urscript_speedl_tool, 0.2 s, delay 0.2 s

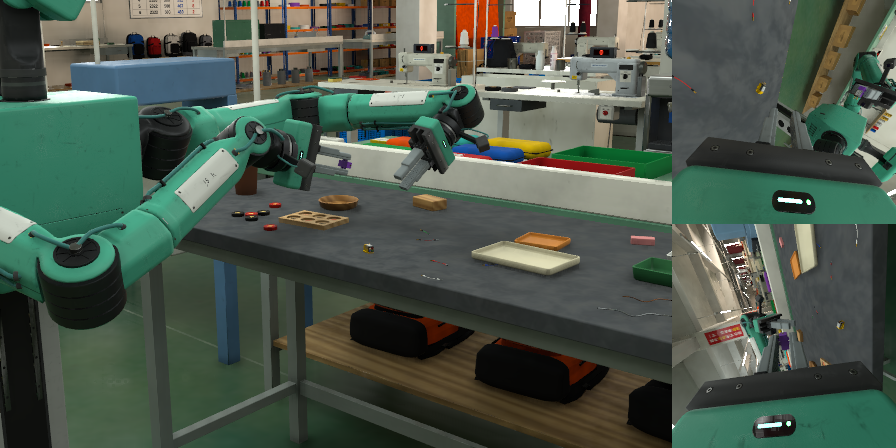R 5 258 1479, 76 26 60, -22 96 -15, 16. L 129 320 1652, -62 61 -49, -39 -78 -48, 19. Camera 458, 0 24 97, 100 1 0

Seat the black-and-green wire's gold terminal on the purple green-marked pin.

speedl(in_tool([0.000, 0.000, 0.000, 0.00, 0.00, 0.00]), a=5) # right
rq_move(255) # right
speedl(in_tool([0.002, -0.075, -0.031, 0.40, 0.35, -1.65]), a=5) # left
rq_move(210) # left
